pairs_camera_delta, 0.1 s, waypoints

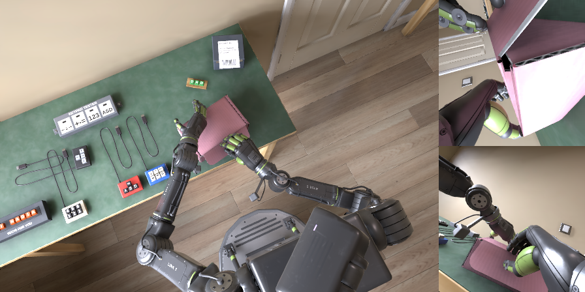R 21 3 1317, -69 -29 66, -35 -67 -66, 18, tips 14 27 125, 21 61 125, 4 60 125, -13 62 122, -27 63 109. L -117 -114 1354, -51 -57 65, -81 57 -14, 72, tips 16 -3 125, 20 -91 126, 4 -90 125, -13 -91 121, -27 -92 108. Base. Camera 1349, -2 -26 -96

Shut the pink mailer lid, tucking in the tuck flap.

R: position x=-1 y=-4 z=-1 rotation rx=+0.3 ry=-0.3 rz=+0.4 grip=-7 thumb thumb_x=-1 thumb_y=+6 thumb_z=-2 index index_x=+0 index_y=-1 index_z=+0 middle middle_x=+0 middle_y=+1 middle_z=+0 ring ring_x=+0 ring_y=-1 ring_z=+0 little little_x=+0 little_y=+0 little_z=+0 | L: position x=+1 y=+1 z=+2 rotation rx=-0.4 ry=+0.2 rz=+0.3 grip=-1 thumb thumb_x=+1 thumb_y=+1 thumb_z=+0 index index_x=+3 index_y=+0 index_z=+0 ring ring_x=+0 ring_y=+0 ring_z=+0 little little_x=+0 little_y=+0 little_z=+0 | base forward=+0 left=+0 turn_left=+0.0
